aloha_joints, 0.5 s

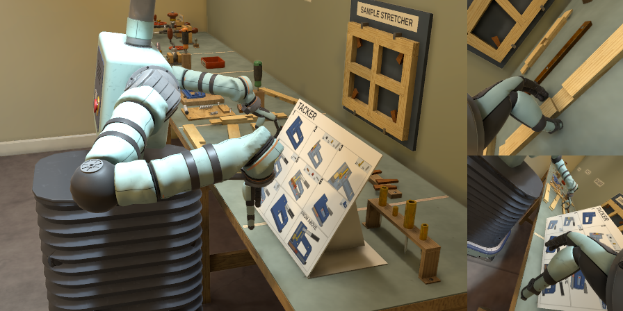R joints -41 61 51 126 144 -101 -34, 221 -421 141, 0 0 -100, 34 94 0, 81, tips 13 -10 103, 18 89 104, 3 90 105. L joints 28 65 -31 109 58 -68 64, 509 329 14, 0 0 -100, -100 1 0, 50, tips 13 -8 104, 18 -71 105, 4 -71 105. Torso joints 211. Base. Camera -97 -1421 693, 25 89 -37, 96 -27 0
[0.482, 1.142, -0.536, 1.898, 1.010, -1.188, 1.108, 0.62, 0.013, -0.008, 0.104, 0.018, -0.071, 0.105, 0.004, -0.071, 0.105, -0.711, 1.059, 0.887, 2.205, 2.522, -1.770, -0.601, 1.00, 0.013, -0.010, 0.103, 0.018, 0.089, 0.104, 0.003, 0.090, 0.105, 0.211, 0.000, 0.000, 0.000]

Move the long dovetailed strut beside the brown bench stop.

[0.482, 1.142, -0.536, 1.898, 1.011, -1.188, 1.109, 0.41, 0.013, -0.016, 0.104, 0.018, -0.062, 0.105, 0.004, -0.061, 0.105, -0.711, 1.059, 0.886, 2.205, 2.522, -1.770, -0.601, 1.00, 0.013, -0.010, 0.103, 0.018, 0.089, 0.104, 0.003, 0.090, 0.105, 0.211, 0.000, 0.000, 0.000]
